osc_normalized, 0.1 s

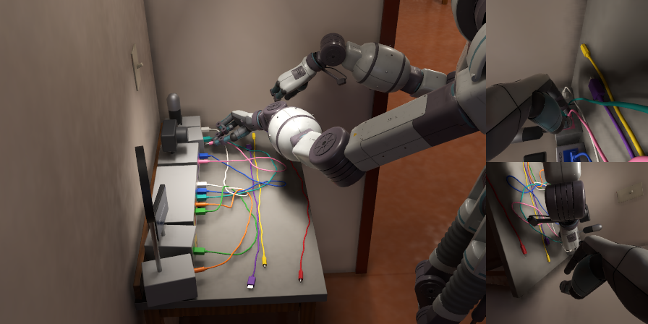R 585 -444 144, 37 -46 -81, 77 64 -1, 7, tips 21 38 153, 24 78 155, 9 54 93. L 788 -300 45, 77 34 -54, -46 88 -11, 0, tips 18 -44 153, 25 -70 156, 9 -55 83. Base. Camera 327 1274 1084, 19 -80 -57, -98 -21 -4

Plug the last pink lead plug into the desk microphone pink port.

[0.000, 0.000, 0.000, 0.000, 0.000, 0.000, 0.87, 0.000, 0.000, 0.000, 0.000, 0.000, 0.000, 0.000, 0.000, 0.000, 0.005, 0.003, -0.001, 0.000, 0.000, 0.000, 1.00, 0.000, 0.000, 0.000, 0.000, 0.000, 0.000, 0.000, 0.000, 0.000, 0.000, 0.000, 0.000]
